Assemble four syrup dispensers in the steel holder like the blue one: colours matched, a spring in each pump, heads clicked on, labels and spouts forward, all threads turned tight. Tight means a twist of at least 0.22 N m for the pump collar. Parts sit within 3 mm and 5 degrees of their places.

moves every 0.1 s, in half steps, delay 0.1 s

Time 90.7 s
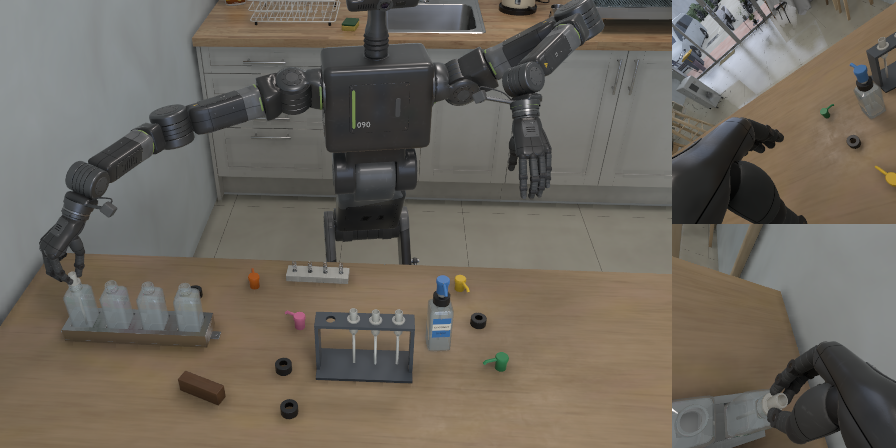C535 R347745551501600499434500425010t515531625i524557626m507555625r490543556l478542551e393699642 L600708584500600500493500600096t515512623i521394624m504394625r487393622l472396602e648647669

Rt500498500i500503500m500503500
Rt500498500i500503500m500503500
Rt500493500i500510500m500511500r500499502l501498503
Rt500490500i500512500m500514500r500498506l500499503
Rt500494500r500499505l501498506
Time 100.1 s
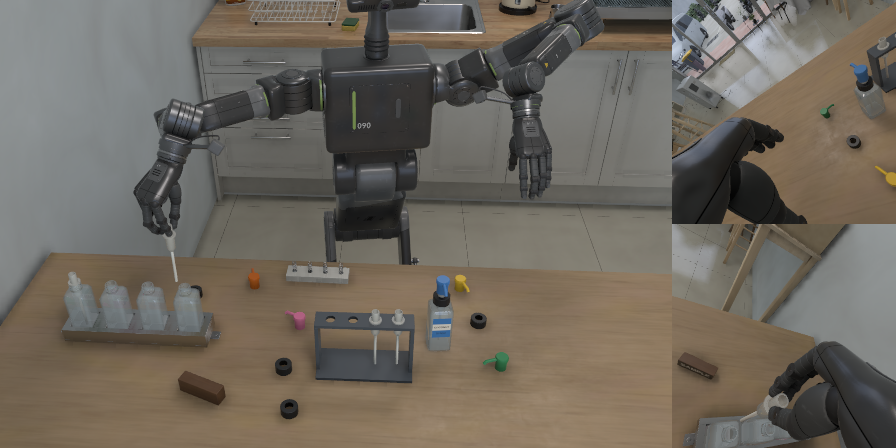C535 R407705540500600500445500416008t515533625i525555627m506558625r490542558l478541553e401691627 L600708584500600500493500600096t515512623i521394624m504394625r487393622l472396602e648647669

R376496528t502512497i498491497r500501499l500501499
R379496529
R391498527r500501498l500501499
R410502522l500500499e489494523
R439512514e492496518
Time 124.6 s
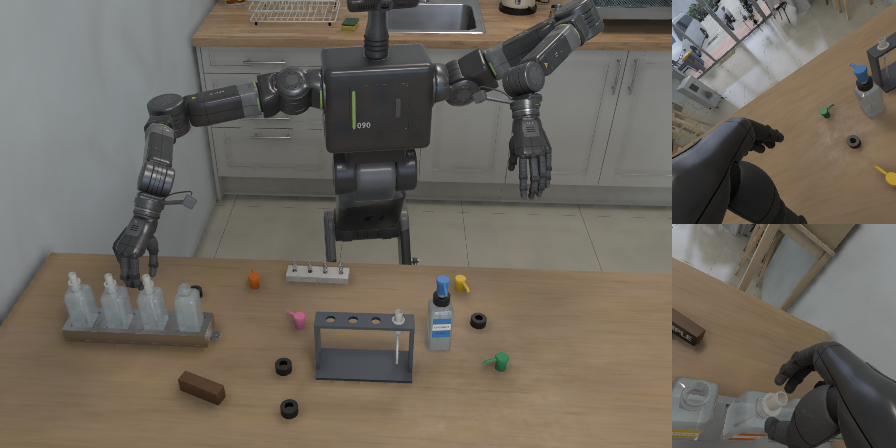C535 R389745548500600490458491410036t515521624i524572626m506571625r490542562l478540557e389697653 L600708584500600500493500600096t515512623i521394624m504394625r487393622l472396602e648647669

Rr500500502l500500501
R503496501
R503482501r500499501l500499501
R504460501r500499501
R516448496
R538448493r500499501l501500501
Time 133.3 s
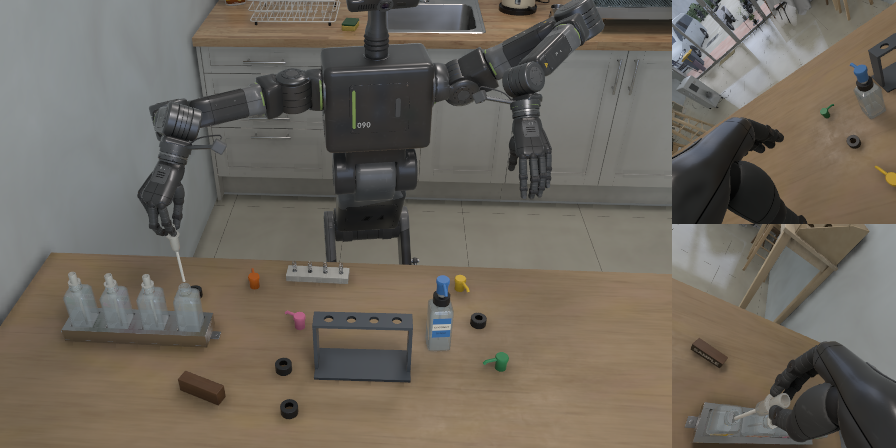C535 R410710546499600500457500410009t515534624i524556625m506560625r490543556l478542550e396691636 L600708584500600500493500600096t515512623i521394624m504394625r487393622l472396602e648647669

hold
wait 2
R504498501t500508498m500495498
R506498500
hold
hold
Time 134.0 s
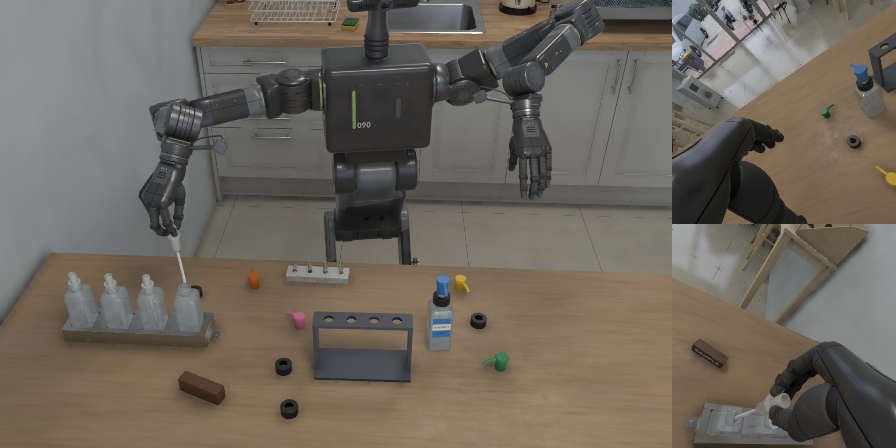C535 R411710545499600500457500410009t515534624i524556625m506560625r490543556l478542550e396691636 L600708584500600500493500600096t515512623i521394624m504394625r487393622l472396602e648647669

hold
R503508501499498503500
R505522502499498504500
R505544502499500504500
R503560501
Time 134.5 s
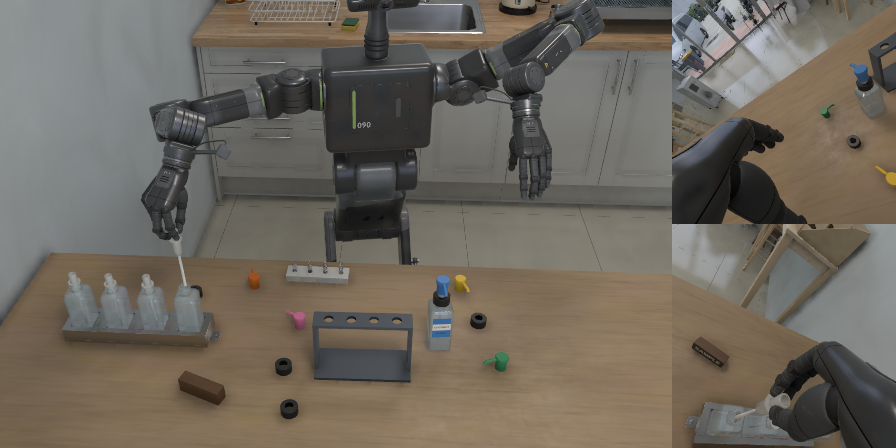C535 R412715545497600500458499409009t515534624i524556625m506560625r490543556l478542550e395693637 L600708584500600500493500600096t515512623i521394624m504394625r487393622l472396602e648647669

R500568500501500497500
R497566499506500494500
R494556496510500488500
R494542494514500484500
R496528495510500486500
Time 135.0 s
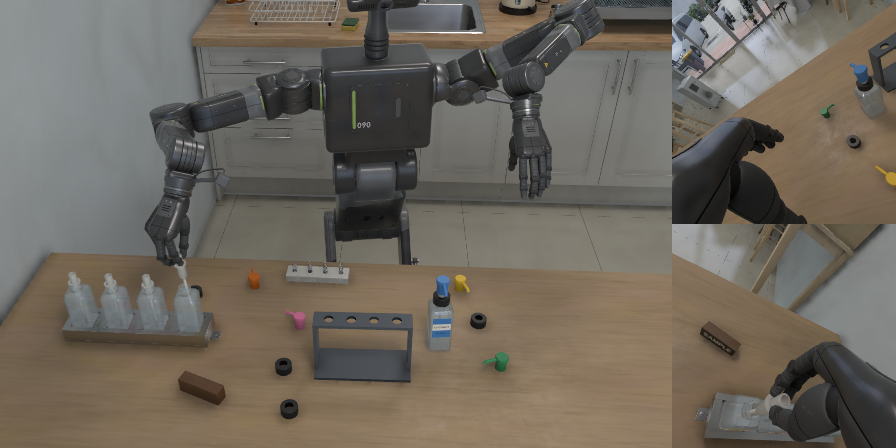C535 R411730545503600505458506409009t515534624i524556625m506560625r490543556l478542550e395696639 L600708584500600500493500600096t515512623i521394624m504394625r487393622l472396602e648647669

R497520497507500491500
R498510501
hold
hold
hold
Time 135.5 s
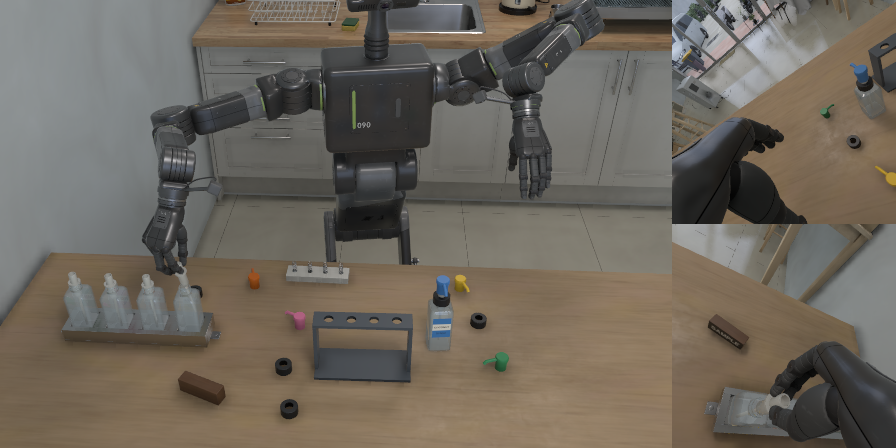C535 R410734544509599510459513410009t515534624i524556625m506560625r490543556l478542550e395697637 L600708584500600500493500600096t515512623i521394624m504394625r487393622l472396602e648647669

hold
R502504499
R502510499
R503512501
R501510502
R497506497
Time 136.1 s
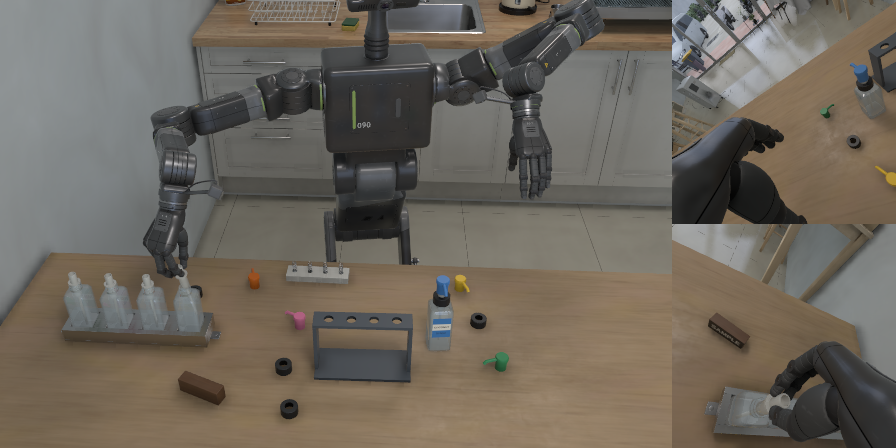C535 R410737544509599510459513410009t515534624i524556625m506560625r490543556l478542550e395698637 L600708584500600500493500600096t515512623i521394624m504394625r487393622l472396602e648647669

R494502496498500501500e499494503
R500504500495500508500
R507508508488500515500
R512516510486500516500
R510520511490500512500
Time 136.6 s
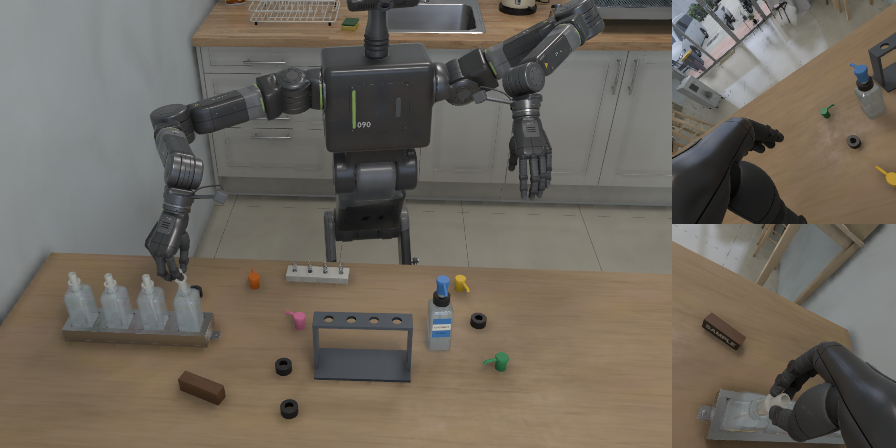C535 R410739544502600505458505409009t515534624i524556625m506560625r490543556l478542550e395697639 L600708584500600500493500600096t515512623i521394624m504394625r487393622l472396602e648646669

R509520507494500506500
R506520504495500504500
R503516501
R501512502
hold
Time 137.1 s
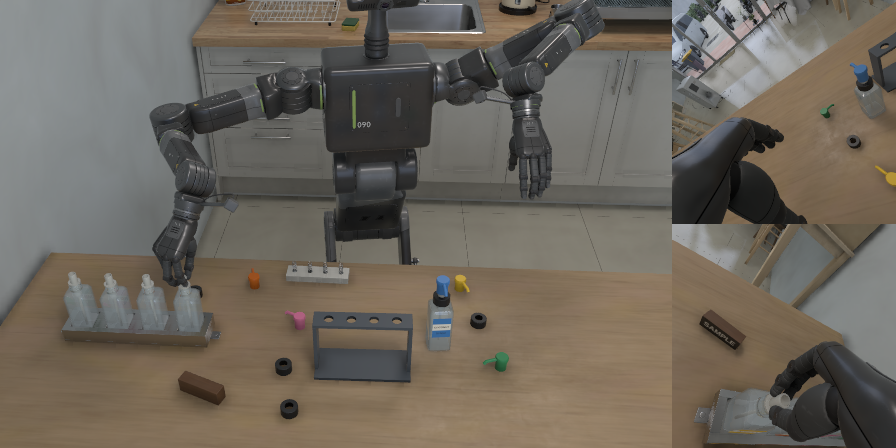C535 R411744545497600500458498409009t515534624i524556625m506560625r490543556l478542550e393699642 L600708584500600500493500600096t515512623i521394624m504394625r487393622l472396602e648646669

hold
hold
Rt500504499i500498500m500497499
R502498499t499500500i500499500m500499500
Rt500499500i500501500m500501500
Rt500499500i500502500m500502500
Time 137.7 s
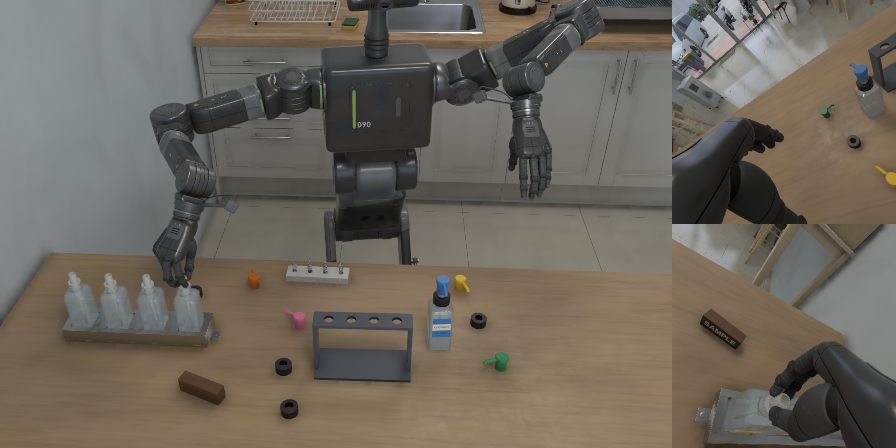C535 R412745545497600500458498409011t514532625i524556626m506560626r490543556l478542550e393699642 L600708584500600500493500600096t515512623i521394624m504394625r487393622l472396602e648646669

Rt500498500i500503500m500503500
Rt500497500i500503500m500503500
Rt501492500i500511500m500508500r500499504l500499503
Rt501488500i500515500m500512500
Rt501484500i500518500m500516500r500498507l501498506
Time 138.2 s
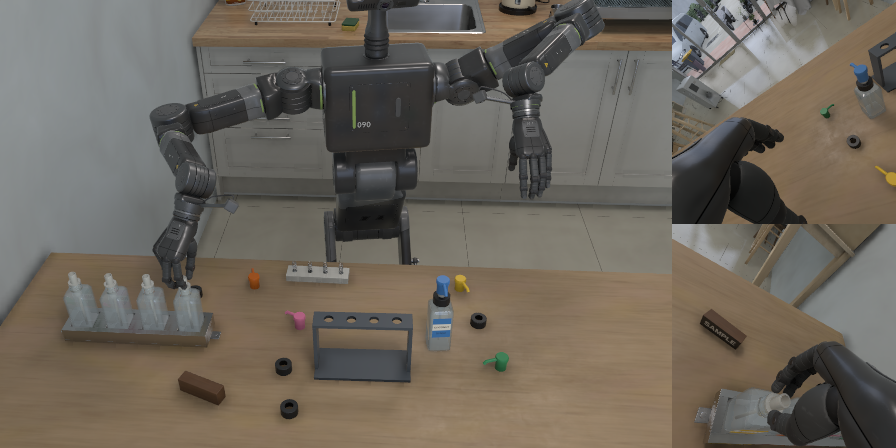C535 R411745545497600500458498409028t515525625i524567626m506569626r490542559l478541553e393699642 L600708584500600500493500600096t515512623i521394624m504394625r487393622l472396602e648646669

Rt500486500i500515500m500514500l500499503
Rm500508500r500501503l501498503
Rr500500502l501499503
Rr500500502
Rl500500502
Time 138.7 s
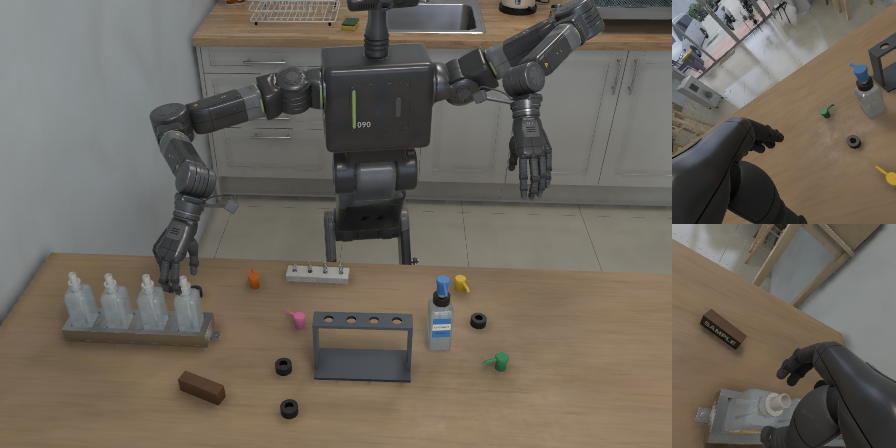C535 R412745545497600500458498409056t515511625i524582626m506582626r490541564l479539558e393699642 L600708584500600500493500600096t515512623i521394624m504394625r487393622l472396602e648646669

Rr500499501
R501494502r500499501l500500501
R501482502
R503462501
R515450501500498500500
R535448502500494500500
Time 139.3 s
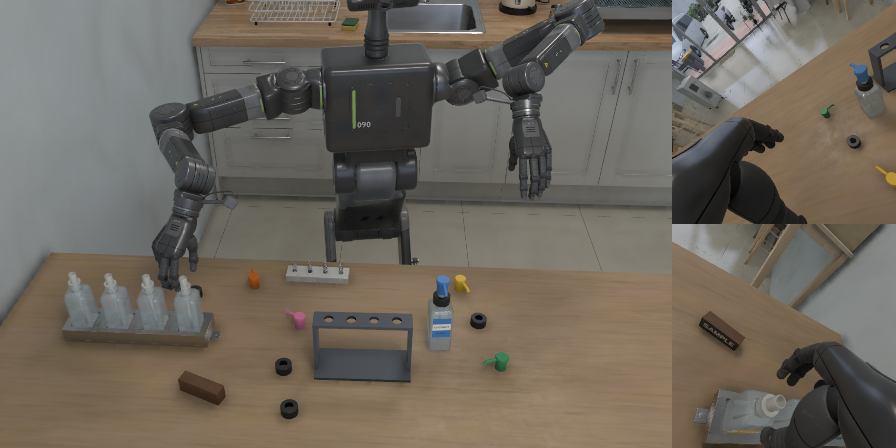C535 R412740545497600500458498409056t515511625i524582626m506582626r490540566l479539560e393698641 L600708584500600500493500600096t515512623i521394624m504394625r487393622l472396602e648646669

R560460502500486500500
R586480503500482500500
R608492503500478500500
R621496505502474499500e523504458
R627496505502472499500e527502452
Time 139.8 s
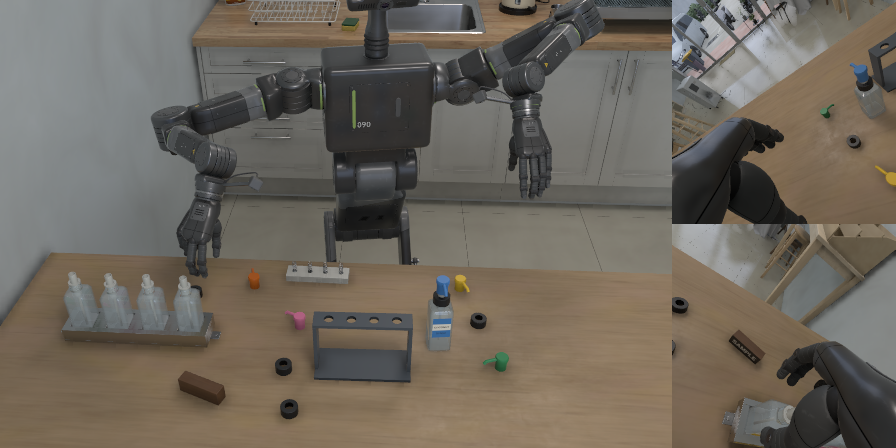C535 R429733546497600499470498405056t515511625i524582626m506582626r490540566l479539560e396698636 L600708584500600500493500600096t515512623i521394624m504394625r487393622l472396602e648646669

R632498505500472500500e532504448
R632498505500472500500
R629496504501472497500
R629498504501472497500
R627498505499472498500
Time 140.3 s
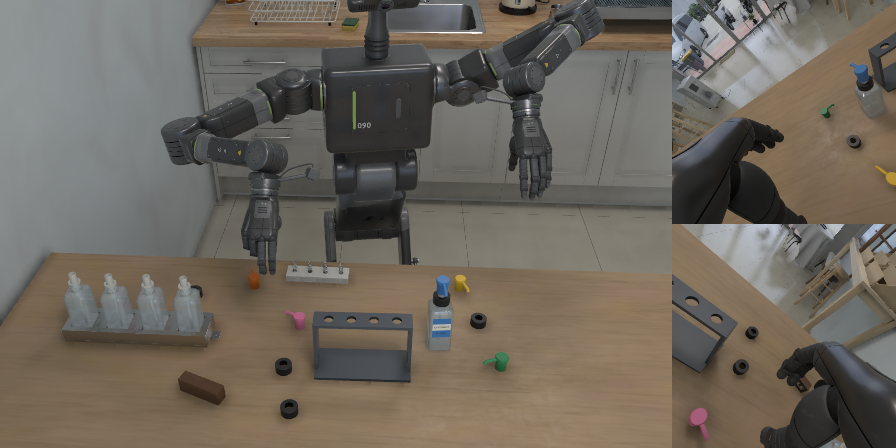C535 R464733547498600499496499400056t515511625i524582626m506582626r490540566l479539560e406700622 L600708584500600500493500600096t515512623i521394624m504394625r487393622l472396602e648647669

R628498507500472500500
R627496505500472500500e567502444
R627496505501472497500e574498446
R627496505501472497500e581496447
R628498507500472500500
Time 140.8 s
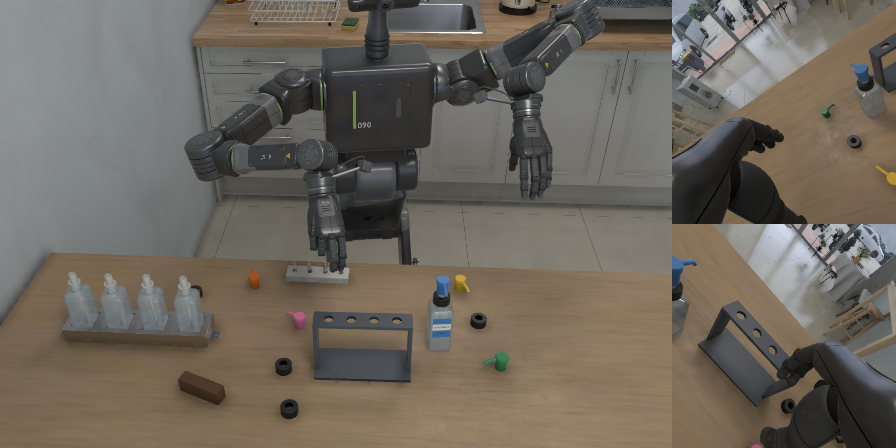C535 R498732548498600499521499402056t515511625i524582626m506582626r490540566l479539560e423701606 L600708583500600500493500600096t515512623i521394624m504394625r487393622l472396602e648646669

R626496507499474498500
R626496507499474498500
R628496507499472498500
R625496505499472498500e597490475
R624498506501472497500
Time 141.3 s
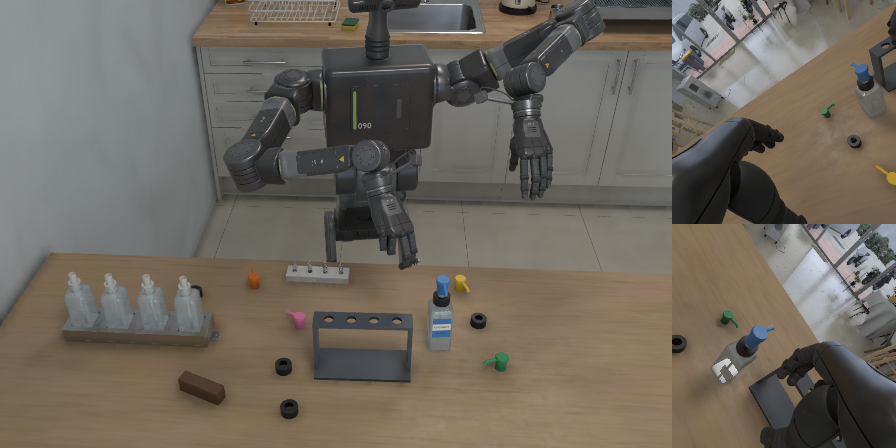C535 R533732549499600499545500411056t515511625i524582626m506582626r490540566l479539560e448701595 L600708583500600500493500600096t515512623i521394624m504394625r487393622l472396602e648647669

R619506506499474498500
R613524508499474498500
R604546505499476498500
R593564504499480498500e584524510
R579582505499484498500e570514511
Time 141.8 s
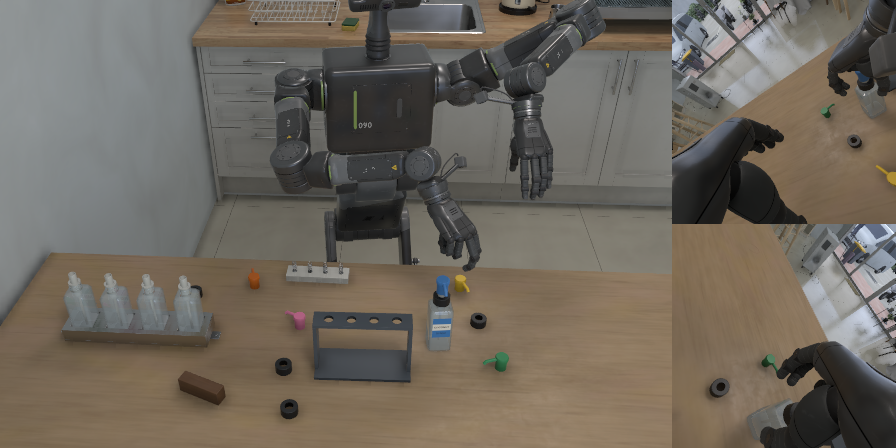C535 R565737550499600500566501425056t515511625i524582626m506582626r490540566l479539560e474702592 L601708584500600500493500600096t515512623i521394624m504394625r487393622l472396602e648646669

R559594504499486498500e555506510
R536606500499492498500e541524513
R513610500e524546515
R498602501
R494574500
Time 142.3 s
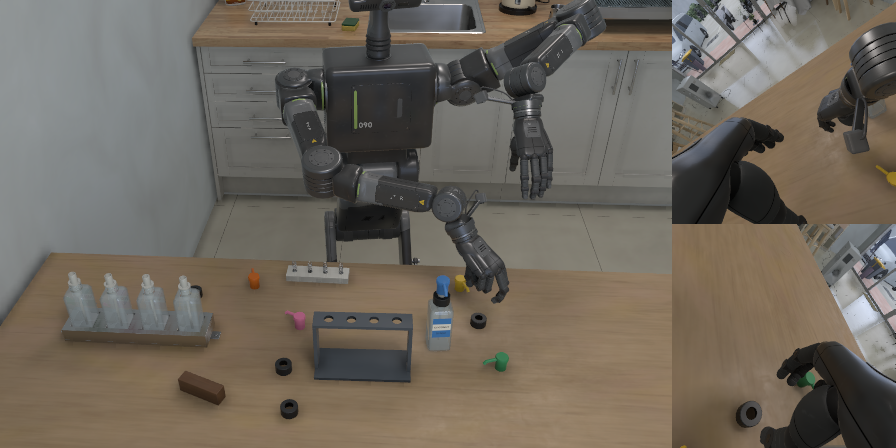C535 R580763551499600501573501432056t515511625i524582626m506582626r490540566l479539560e488708596 L601708584500600500493500600096t515512623i521394624m504394625r487393622l472396602e647646669

R496544501
R497518503
hold
hold
R498496501
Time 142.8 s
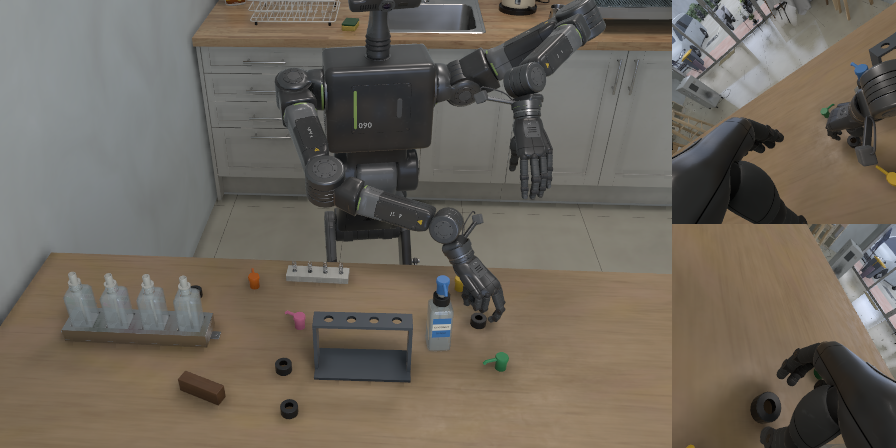C535 R580774551500600500573500432056t515511625i524582626m506582626r490540566l479539560e489715598 L601708584500600500493500600096t515512623i521394624m504394625r487393622l472396602e647646669

hold
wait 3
R494496502
hold
hold
hold
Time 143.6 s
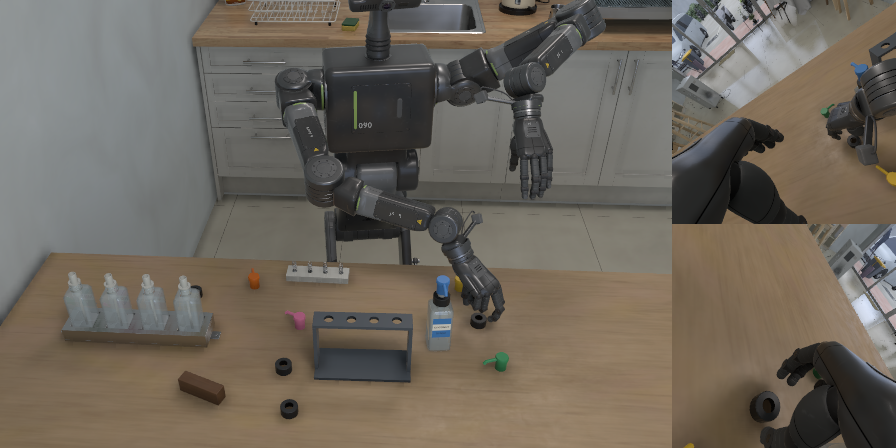C535 R579774550500600500573500432056t515511625i524582626m506582626r490540566l479539560e489715597 L600708584500600500493500600096t515512623i521394624m504394625r487393622l472396602e647646669

R498508501t500504500i500495500m500494500
R498520501500498500500
R499526503t500504500i500495500m500494500
R499528503t500504500i500494500m500494500
R497524503t500504500i500494500m500494500
R496516501t500504500i500493500m500494500
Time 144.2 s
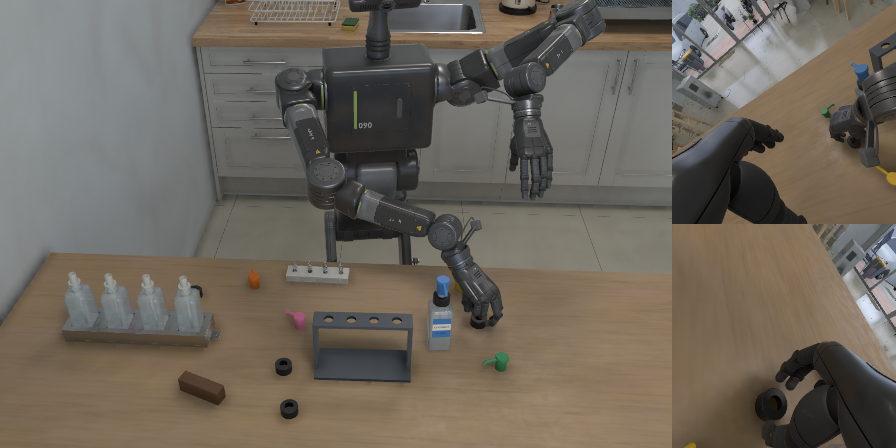C535 R579779550500600500573500432045t515515625i524576626m506575626r490540566l479539560e490717599 L601708583500600500493500600096t515512623i521394624m504394625r487393622l472396602e647646669

R498508501t500505500i500493500m500494500
Rt500505500i500493500m500494500
Rt500506500i500493500m500494500
Rt500504499i499497499m500498499
Rt501511498i499495498m500496498r500500498l500501498
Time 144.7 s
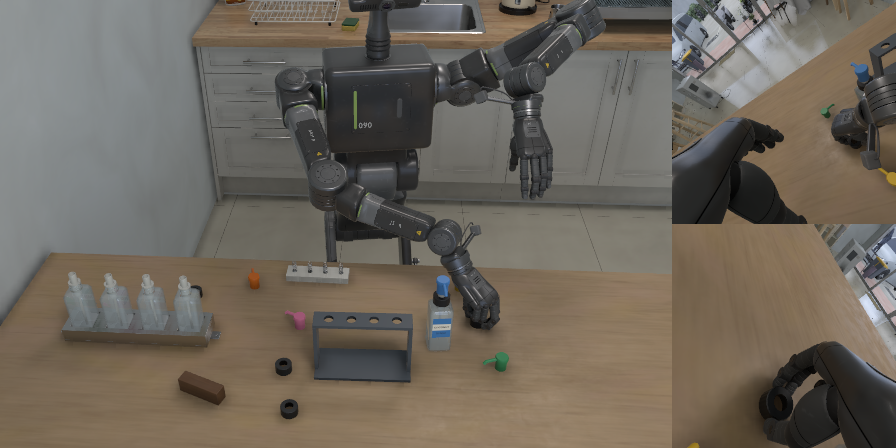C535 R579782550500600500573500432031t515519625i524566626m506566626r490540566l479539560e491719599 L600708584500600500493500600096t515512623i521394624m504394625r487393622l472396602e647646669

R496498501t502518496i499493498m500494497r500500497l501500497
Rt502520496i499491498m500492497l501500497
Rt502520495i498490497m500491496r500500497l501500497
R499482503r500500497
R499458503r500500497l500500498
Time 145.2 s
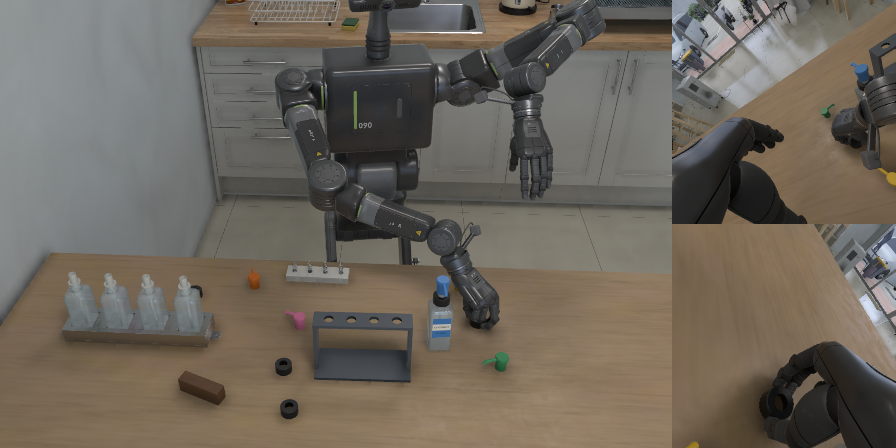C535 R579782550500600500573500432029t515521625i524566626m506566625r490540562l479539556e490719599 L600708583500600500493500600096t515512623i521394624m504394625r487393622l472396602e647646669

R498424501t501516497i499491498m500492498r500500497l500500498e490458484
R498394501t501514497i499493498m500493498l500500498e488440479
R492378503500502500500t501515497i499492498r500501497l500501498
R482384502l500501498
R464392500500506500500
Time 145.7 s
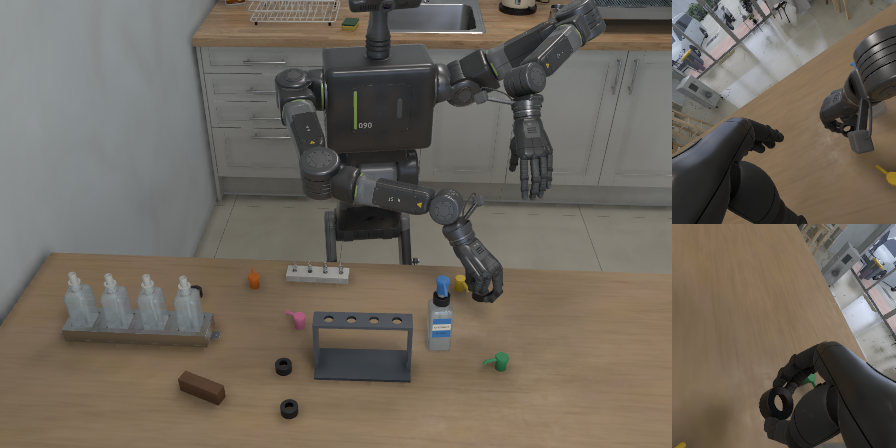C535 R578758550500600500573500431030t515521625i524566626m506566626r491540558l479540553e487708595 L601708584500600500493500600096t515512623i521394624m504394625r487393622l472396602e647647669

R442400500498510501500t501517496i499491498m499492497r499501499l500501499
R419412500497514499500t501515497i499492498e427454486
R402428499497516499500t501517496r499501499l500501499e412460492
R389448498498520501500t502518496i498490497m500491497r500502499e406472498
R382472498498522501500t502519496e404486505
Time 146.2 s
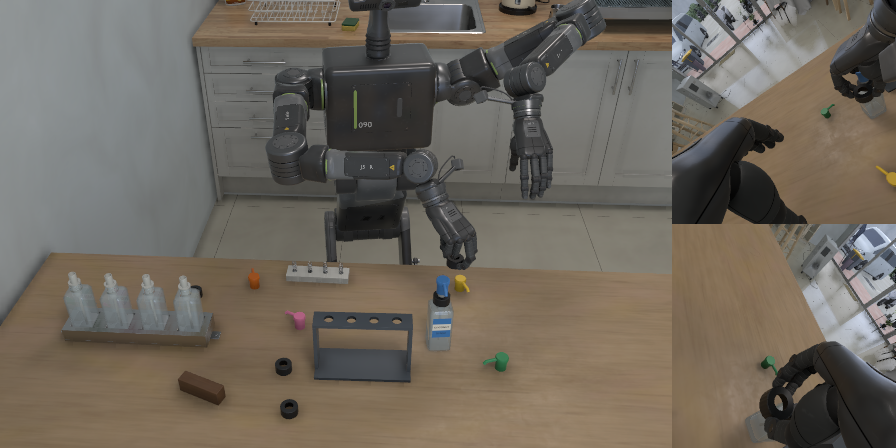C535 R559735550500600497564498424029t515521624i524566626m506566625r490542556l478541551e469695592 L600708583500600500493500600096t515512623i521394624m504394625r487393622l472396602e647646669

R378486498496522501500e400498513
R372494498496522501500e395498521
R370498498496522501500e400500528
R372496498496522501500e402502536
R369494497496524501500e404498541 Le500502500
